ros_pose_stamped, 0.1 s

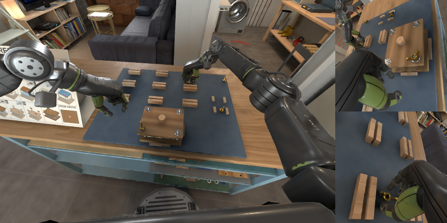R 670 -161 24, 1 1 -100, 51 86 1, 15, tips 15 26 125, 16 67 126, 6 43 74, -10 40 66, -22 39 60. L 381 145 146, 0 0 -100, -34 94 0, 15, tips 15 -26 124, 15 -68 126, 6 -43 74, -10 -40 66, -22 -39 59. Base. Head -4 51. Camera 99 -4 480, 63 -4 -78, -7 -100 0
right_pose: {position: {x: 0.6701, y: -0.1607, z: 0.0242}, orientation: {x: 0.263, y: 0.965, z: 0.005, w: 0.002}}
right_gripper: {position: 0.0147}
right_thumb: {thumb_x: 0.0149, thumb_y: 0.0255, thumb_z: 0.1246}
right_index: {index_x: 0.0156, index_y: 0.0672, index_z: 0.1257}
right_middle: {middle_x: 0.0063, middle_y: 0.0433, middle_z: 0.0739}
right_ring: {ring_x: -0.0096, ring_y: 0.0404, ring_z: 0.0659}
right_little: {little_x: -0.0216, little_y: 0.0390, little_z: 0.0595}
left_pose: {position: {x: 0.3806, y: 0.1447, z: 0.1455}, orientation: {x: 0.170, y: -0.985, z: 0.002, w: 0.002}}
left_gripper: {position: 0.0149}
left_thumb: {thumb_x: 0.0154, thumb_y: -0.0257, thumb_z: 0.1245}
left_index: {index_x: 0.0154, index_y: -0.0681, index_z: 0.1255}
left_middle: {middle_x: 0.0062, middle_y: -0.0430, middle_z: 0.0739}
left_ring: {ring_x: -0.0100, ring_y: -0.0403, ring_z: 0.0663}
left_little: {little_x: -0.0216, little_y: -0.0390, little_z: 0.0593}
base: {forward: 0.0000, left: 0.0000, turn_left: 0.000}
head: {pan: -0.068, tilt: 0.891}

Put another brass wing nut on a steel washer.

right_pose: {position: {x: 0.6693, y: -0.1611, z: 0.0230}, orientation: {x: 0.263, y: 0.965, z: 0.004, w: 0.002}}
right_gripper: {position: 0.0095}
right_thumb: {thumb_x: 0.0149, thumb_y: 0.0315, thumb_z: 0.1246}
right_index: {index_x: 0.0156, index_y: 0.0612, index_z: 0.1257}
right_middle: {middle_x: 0.0062, middle_y: 0.0433, middle_z: 0.0740}
right_ring: {ring_x: -0.0096, ring_y: 0.0404, ring_z: 0.0660}
right_little: {little_x: -0.0214, little_y: 0.0390, little_z: 0.0596}
left_pose: {position: {x: 0.3808, y: 0.1449, z: 0.1453}, orientation: {x: 0.170, y: -0.985, z: 0.002, w: 0.002}}
left_gripper: {position: 0.0150}
left_thumb: {thumb_x: 0.0154, thumb_y: -0.0256, thumb_z: 0.1238}
left_index: {index_x: 0.0153, index_y: -0.0679, index_z: 0.1255}
left_middle: {middle_x: 0.0061, middle_y: -0.0432, middle_z: 0.0739}
left_little: {little_x: -0.0213, little_y: -0.0390, little_z: 0.0594}
